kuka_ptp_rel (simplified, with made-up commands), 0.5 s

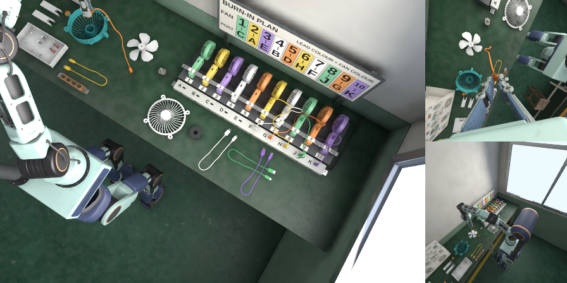R joints -35 35 -31 62 21 100 63, 510 187 385, -24 4 -97, -79 -58 18, 15. Torso joints 372. Base. Camera 200 -506 1232, 16 12 -98, 52 -85 -1

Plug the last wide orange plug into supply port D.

PTP_REL {A1 -1.68, A2 -11.57, A3 -7.17, A4 12.59, A5 -7.63, A6 -5.06, A7 9.10}
GRIP(0.0)
